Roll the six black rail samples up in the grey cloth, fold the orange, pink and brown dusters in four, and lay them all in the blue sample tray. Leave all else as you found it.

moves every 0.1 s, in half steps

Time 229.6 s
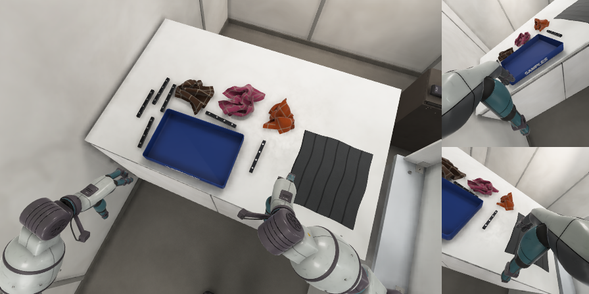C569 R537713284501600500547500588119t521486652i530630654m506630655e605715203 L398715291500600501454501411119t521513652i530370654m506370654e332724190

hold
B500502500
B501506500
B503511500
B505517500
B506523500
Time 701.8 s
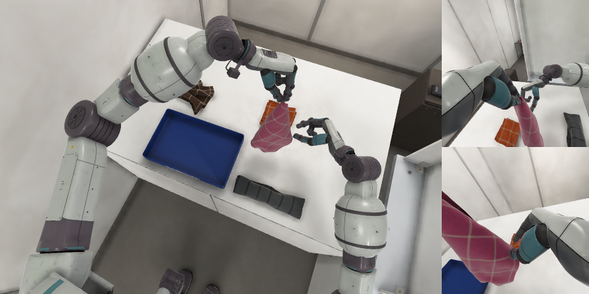C569 R566715346424557532538500592010t522537653i523579655m509554593e586724197 L540660353527591470405522479000t521450654i526433656m509444578e400661333

L500500502494502501500
hold
hold
hold
hold
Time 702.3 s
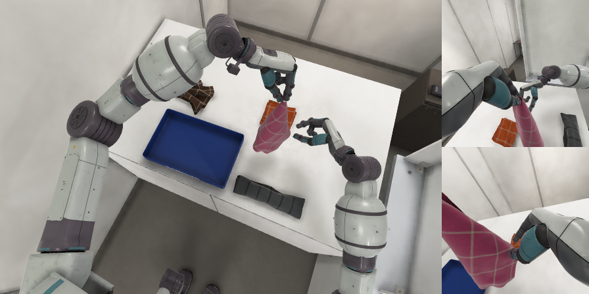C569 R566715346424557532538500592010t522537653i523579655m509554593e586724197 L540660353527591468404521480000t521450654i526433656m509444578e401661333

hold
hold
hold
hold
hold
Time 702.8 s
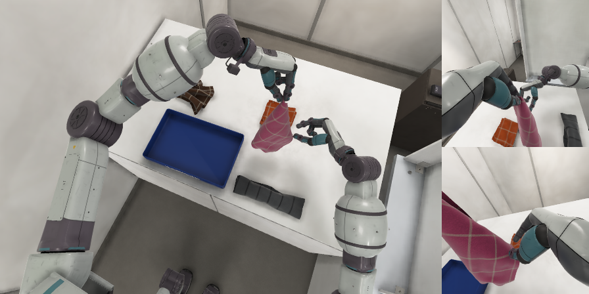C569 R566715346424557532538500592010t522537653i523579655m509554593e586724197 L540660353527591468404521480000t521450654i526433656m509444578e401661333

hold
hold
hold
hold
hold
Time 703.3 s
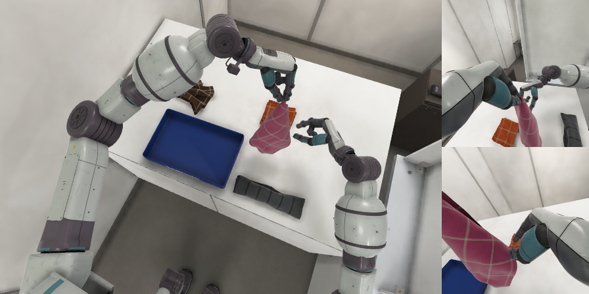C569 R566715346424557532538500592010t522537653i523579655m509554593e586724197 L540660353527591468404521480000t521450654i526433656m509444578e401661333

hold
hold
hold
hold
hold
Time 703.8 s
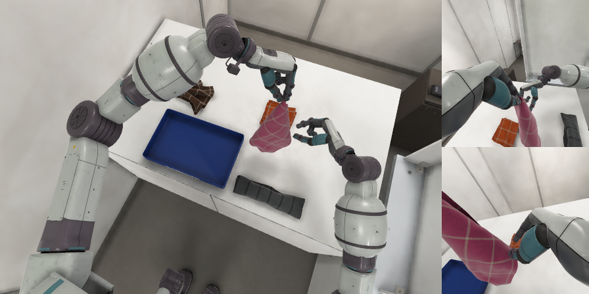C569 R566715346424557532538500592010t522537653i523579655m509554593e586724197 L540660353527591468404521479000t521450654i526433656m509444578e401661333

hold
hold
hold
hold
hold
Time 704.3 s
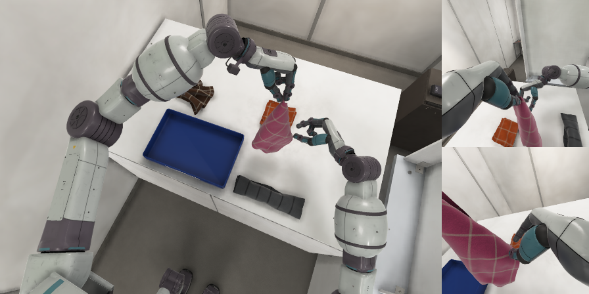C569 R566715346424557532538500592010t522537653i523579655m509554593e586724197 L540660353527591468404521479000t521450654i526433656m509444578e401661333

hold
hold
hold
hold
hold
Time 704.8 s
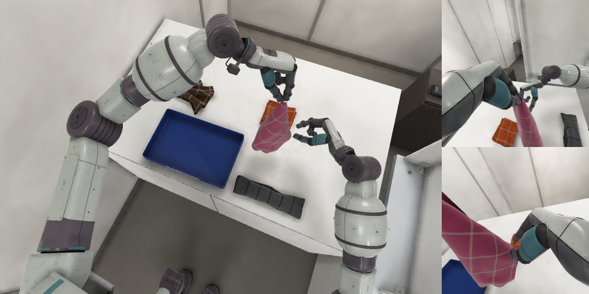C569 R566715346424557532538500592010t522537653i523579655m509554593e586724197 L540660353527591468404521479000t521450654i526433656m509444578e401661333

hold
hold
hold
hold
hold
